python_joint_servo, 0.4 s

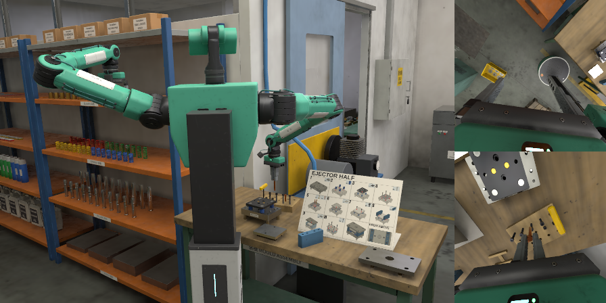R joints 86 38 -118 92 -95 60 -81, 591 -227 176, 0 0 -100, 68 74 0, 12. L joints 42 123 -18 120 125 -100 16, 300 504 642, 0 0 -100, 0 -100 0, 110. Torso joints 868. Base. Camera -1424 -196 773, 97 11 -22, 10 -99 -4
right.servo_j([1.495, 0.659, -2.058, 1.605, -1.665, 1.042, -1.412])
right.gripper.move(0.012)
left.servo_j([0.729, 2.140, -0.321, 2.102, 2.184, -1.741, 0.288])
left.gripper.move(0.110)
torso.move(0.868)
base.move(0.000, 0.000, 0.000)

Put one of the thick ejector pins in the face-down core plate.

right.servo_j([1.518, 0.660, -2.107, 1.888, -1.810, 1.052, -1.097])
right.gripper.move(0.000)
left.servo_j([0.726, 2.140, -0.318, 2.100, 2.184, -1.741, 0.288])
